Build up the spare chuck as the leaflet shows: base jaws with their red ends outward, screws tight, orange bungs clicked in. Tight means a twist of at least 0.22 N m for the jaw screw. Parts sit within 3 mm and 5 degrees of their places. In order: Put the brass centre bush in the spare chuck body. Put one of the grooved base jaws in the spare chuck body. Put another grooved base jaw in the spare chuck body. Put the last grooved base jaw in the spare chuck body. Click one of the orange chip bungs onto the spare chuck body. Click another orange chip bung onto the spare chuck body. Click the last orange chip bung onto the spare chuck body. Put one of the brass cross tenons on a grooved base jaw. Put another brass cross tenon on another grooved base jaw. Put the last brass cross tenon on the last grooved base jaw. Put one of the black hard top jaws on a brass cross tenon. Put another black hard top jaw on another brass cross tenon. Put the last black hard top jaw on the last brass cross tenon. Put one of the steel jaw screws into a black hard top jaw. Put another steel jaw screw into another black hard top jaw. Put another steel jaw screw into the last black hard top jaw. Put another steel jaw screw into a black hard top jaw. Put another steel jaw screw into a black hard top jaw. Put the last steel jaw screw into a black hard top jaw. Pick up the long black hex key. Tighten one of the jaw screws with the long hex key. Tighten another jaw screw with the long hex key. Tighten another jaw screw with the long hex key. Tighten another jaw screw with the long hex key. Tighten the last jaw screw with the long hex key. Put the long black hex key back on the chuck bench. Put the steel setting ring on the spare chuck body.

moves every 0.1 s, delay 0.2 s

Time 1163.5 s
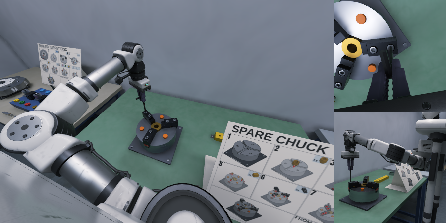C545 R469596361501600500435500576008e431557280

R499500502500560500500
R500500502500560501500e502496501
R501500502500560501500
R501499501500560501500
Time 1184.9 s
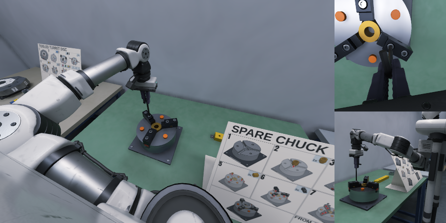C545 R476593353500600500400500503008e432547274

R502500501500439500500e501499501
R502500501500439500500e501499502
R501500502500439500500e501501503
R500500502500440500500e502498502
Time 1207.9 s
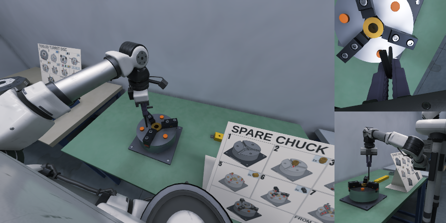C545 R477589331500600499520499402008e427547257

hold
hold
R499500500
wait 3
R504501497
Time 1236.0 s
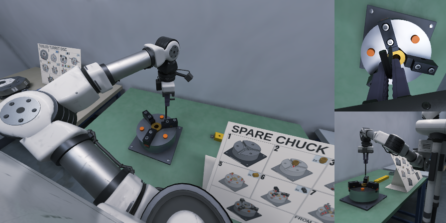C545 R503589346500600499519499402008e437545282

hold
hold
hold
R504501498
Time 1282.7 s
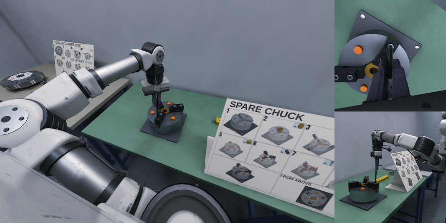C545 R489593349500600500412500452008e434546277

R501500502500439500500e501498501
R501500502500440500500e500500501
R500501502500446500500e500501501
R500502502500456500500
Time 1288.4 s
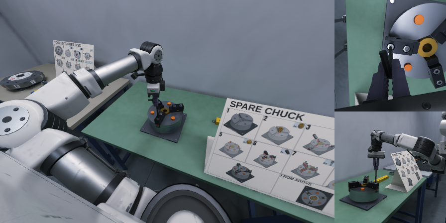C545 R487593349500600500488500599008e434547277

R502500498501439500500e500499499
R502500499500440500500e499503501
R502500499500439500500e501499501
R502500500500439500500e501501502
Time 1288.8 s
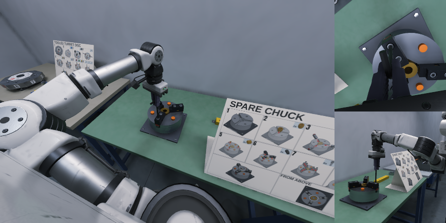C545 R488593349500600500417500555008e433546277

R502500500500439500500e502497500
R502500501500439500500e501501502
R502499501500439500500e501498501
R502499501500440500500e500503503
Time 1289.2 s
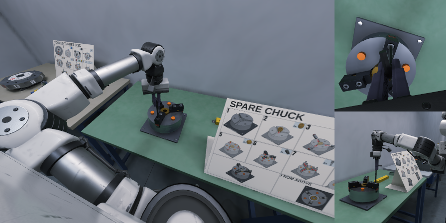C545 R489593349500600500404500472008e434546277

R501500502500440500500e501498501
R501501502500439500500e500502502
R501500502500440500500e502496500
R500501502500446500500e500502502
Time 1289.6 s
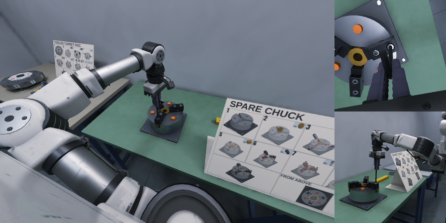C545 R489593349500600499459500409008e434546278

R499501502500456500500e500503502
R500502501500473500500
R500503500
R500503500
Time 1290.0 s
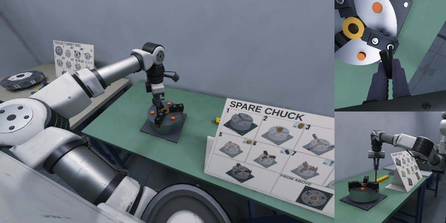C545 R489594350500600500533500406008e434547279

R500504500
R500503500500500500500
hold
hold
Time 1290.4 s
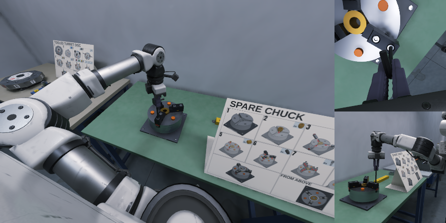C545 R489595350500600500542500409008e434547278

R500501499500517500500
R500501499500535500500
R500501498500549500500
R500501498500556500500e495522507
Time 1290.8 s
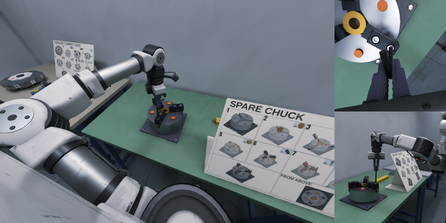C545 R489595350500600500535500406008e434548279

R499501498500559500500
R499501498500560500500e498506501
R498501498500561500500
R498500499500561500500e499497496
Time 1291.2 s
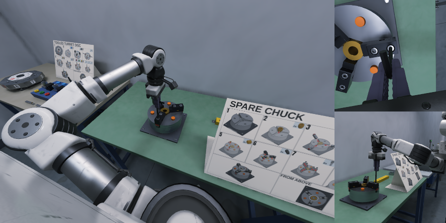C545 R489596349500600500460500408008e432556281

R498500499500560500500e499500498
R498500500500560500500e500497498
R498500500500561500500e499501499
R498500501500561500500e499502499
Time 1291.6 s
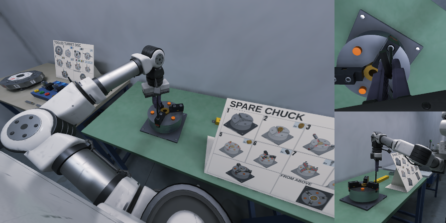C545 R489596349500600499405500470008e432556280

R498500501500560500500e499499498
R498500502500560500500
R498500502500560500500e500498499
R499500502500559500500
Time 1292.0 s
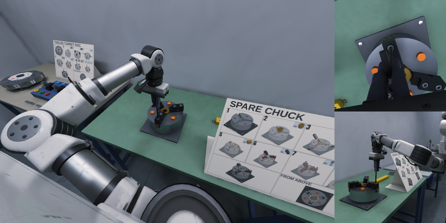C545 R488596349500600500415500553008e431556280

R499500502501554500500e500499499
R500500502500545500500e501494498
R500500501500526500500
R500500500500510500500
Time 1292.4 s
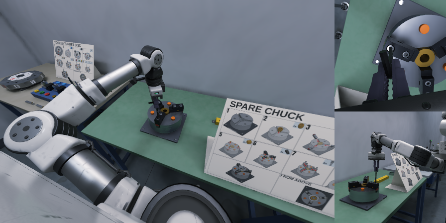C545 R487596349500600500482500598008e431557280

R500500500
hold
R500500500500502500500
R500500501500512500500
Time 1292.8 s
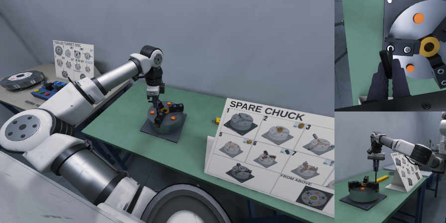C545 R487596350500600500505500600008e432555280

R500500501500520500500
R500500501500516500500
hold
hold
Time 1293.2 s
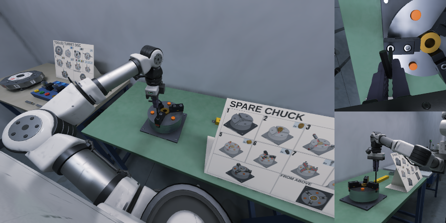C545 R487596350500600500520500598008e431557281

hold
R500500500500512500500e501496499
R501500501500522500500e502489497
R501500500500517500500
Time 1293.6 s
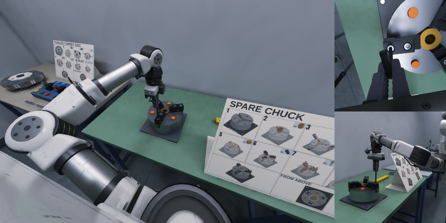C545 R487596350500600500526500597008e431557281

R500500500500507500500
hold
hold
R501500500500517500500
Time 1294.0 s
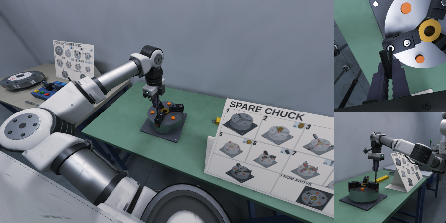C545 R487596350500600500546500589008e432555280

R501500501500532500500
R501500501500526500500
hold
hold
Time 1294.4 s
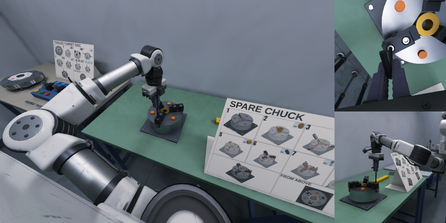C545 R488596350500600500564500577008e432557281

R500500500500501500500
hold
hold
R501500500500519500500e501496499
R501500501500533500500e502490498
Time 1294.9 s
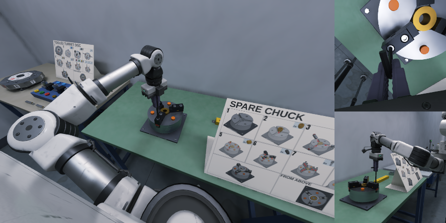C545 R488596350500600500571500571008e432558281

R501500501500527500500
R500500500499512501500
R500500500499505501500
hold
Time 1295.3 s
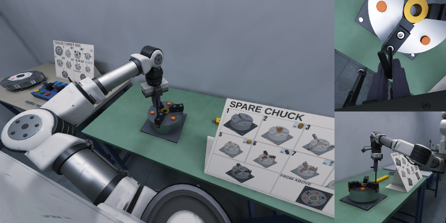C545 R488596351501600501588499547008e432556281

hold
R500499499499498501500
R500498499499494501500
R500492499499492501500
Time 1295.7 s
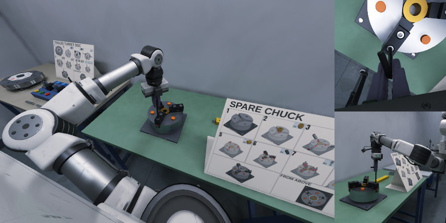C545 R488596351500600501589499546008e432556281

R503485499500493501500
R515476497500497500500
R530477494500503500500
R547487495500508500500
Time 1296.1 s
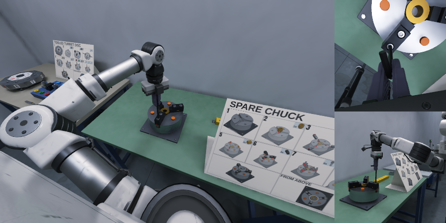C545 R489592350499600500584501555008e433553281

R560499496500512500500
R564512498500514500500e527497533
R560521499500513499500
R547520498500511499500
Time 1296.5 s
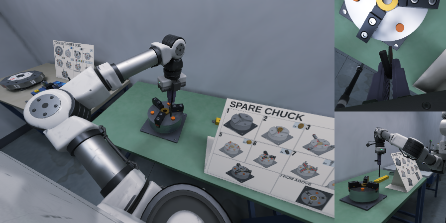C545 R509588349499600500590501544008e440549289

R533514497500508499500
R516507498
R505502499
hold
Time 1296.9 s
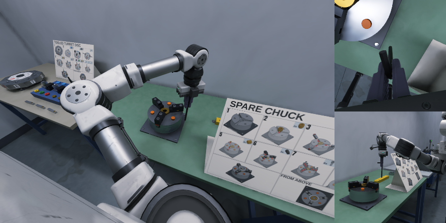C545 R527595348500600500595500531008e450549301

hold
B504499500
R500500500 B515495500
R500501501500499500500 B529490500
R502502502 B543485500
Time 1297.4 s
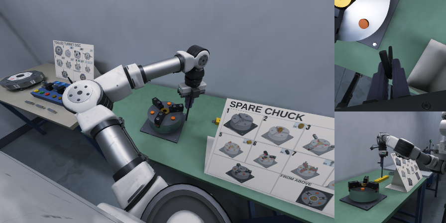C545 R528595348500600500595500531008e450550301

B552481499
B555480499
B553481500
B546484500
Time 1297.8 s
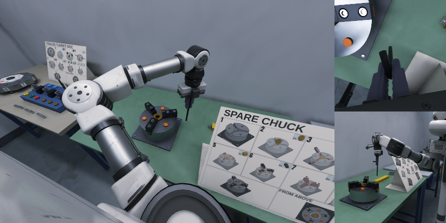C545 R528596348500600500595500531008e448550299

B534488500
B519493500
hold
hold
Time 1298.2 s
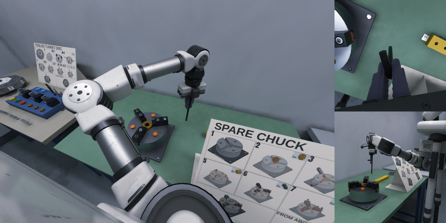C545 R527596347500600500595500531008e449550300

hold
hold
hold
hold
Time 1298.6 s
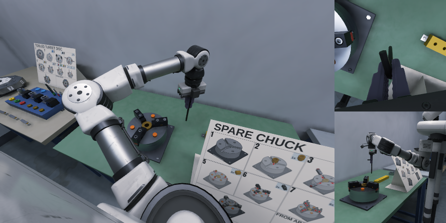C545 R527595348500600500595500531008e450550302

hold
R509504500500502500500
R520509499500504500500
R535516498500507500500
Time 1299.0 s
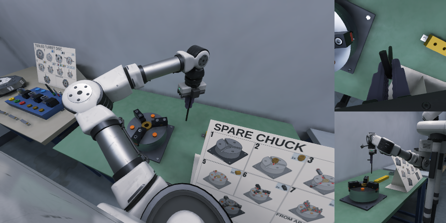C545 R528596348500600500595500531008e450550301

R547520497500510500500
R556522496500512500500
R560521494500512500500
R561519492501512499500
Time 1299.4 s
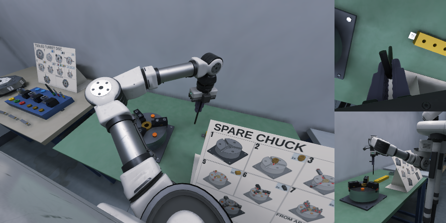C545 R543603347500600500598500520008e458552309

R561517490501512499500
R560516488500513499500
R560516486500514500500
R558516483500514500500
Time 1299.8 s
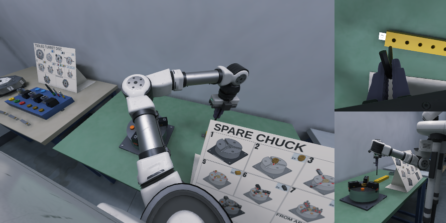C545 R569611344500600500600500503008e477555321

R553515482501513499500
R540513484501510499500
R526509489500507499500
R512505494500504499500
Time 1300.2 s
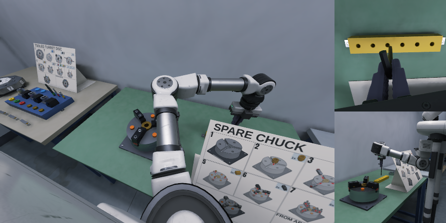C545 R591617337500600500599500484008e499559327

R504501498
R500500500500500500500
R500499500
R500501500
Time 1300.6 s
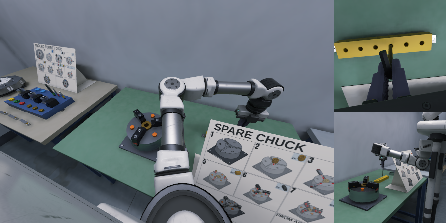C545 R596619335501600501598499479008e505561328

R500506499
R500511498499500500500
R500513498
R500511499
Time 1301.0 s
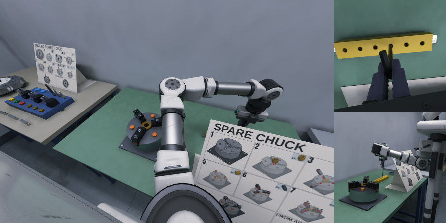C545 R596621334500600500598500479008e505561328

R500509499
R500507500
hold
hold
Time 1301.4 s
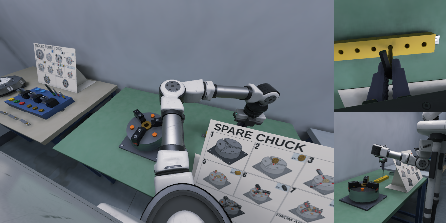C545 R596625334500600499598500479008e505563329

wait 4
R500500499
hold
hold
hold
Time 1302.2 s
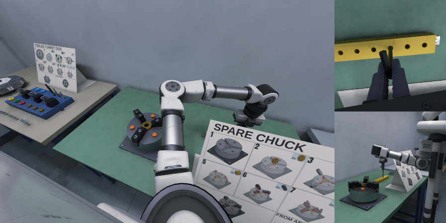C545 R596626334500600499598500479008e505564329

R500503500
R500507500
R500510500
R500510500
hold
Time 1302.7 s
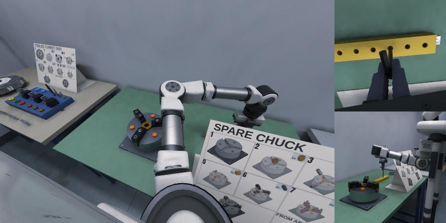C545 R596627334500600499598500479008e505565329

R500502500
hold
hold
R500500500500500500534
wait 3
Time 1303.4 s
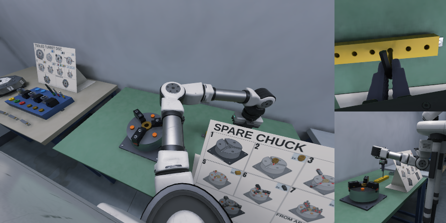C545 R596630334500600499598500479008e505566329

hold
hold
hold
hold
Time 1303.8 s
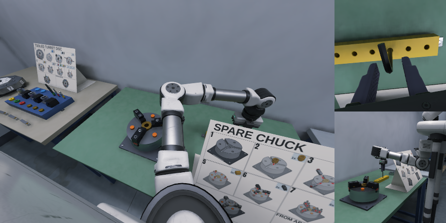C545 R596630334500600499598500479042e505566329

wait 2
R500494500
R499486500
R499476500499500501500
R498470500496498501500
R495471500488494502500
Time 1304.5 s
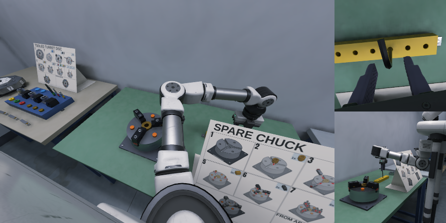C545 R596627334500600499598500479042e505565329

R491477500480489503504
R490486497472485503500
R490493494468482502500
R491498491466480500500
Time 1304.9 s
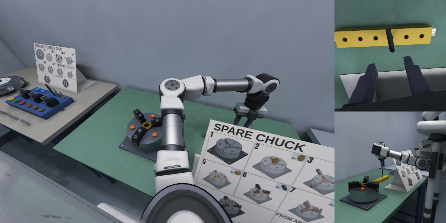C545 R594616334498599484599499487042e505563328

R493500490466479497500
R495499492466477494500
R496498494469476493500e468540497
R498496498476478493500e469532495
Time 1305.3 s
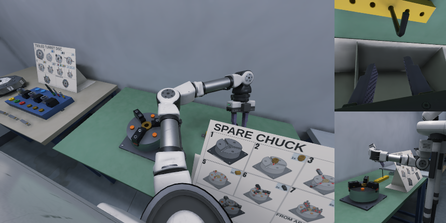C545 R591614331510581442599499515042e501575330

R499495501484483494500e474523494
R500497502491491496500e485511496
R500499500497497498500
hold
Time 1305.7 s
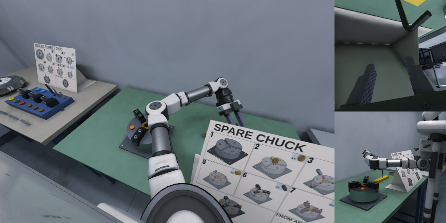C545 R590613329537554425590500544046e489589328

hold
hold
Re500487501
Re498470501
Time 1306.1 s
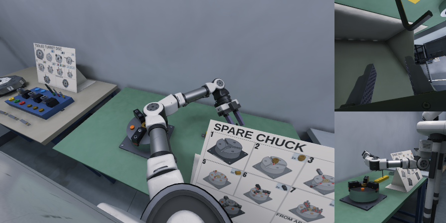C545 R590612329540552424588500547046e488589328

hold
Re501462499
Re505454498
Re508455497
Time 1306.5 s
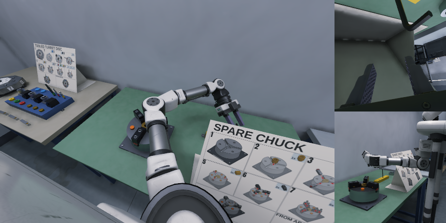C545 R590613329540552424588500547046e487581328

Re510464496
Re512464495
Re510474496
hold
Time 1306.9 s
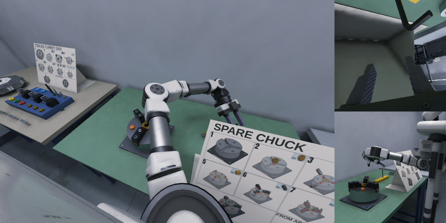C545 R590612329540552424588500547046e490564327

R500501500
hold
hold
R500503503496496498500
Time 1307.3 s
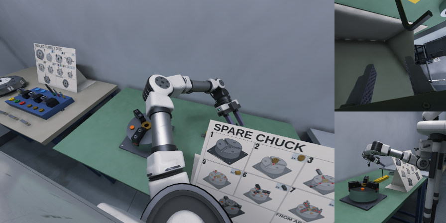C545 R590613329540552424588500547046e493558326

R500508507492492496500
R495517512488486492500e476529501
R492524515485481489500e467539499
R492532518486481490500
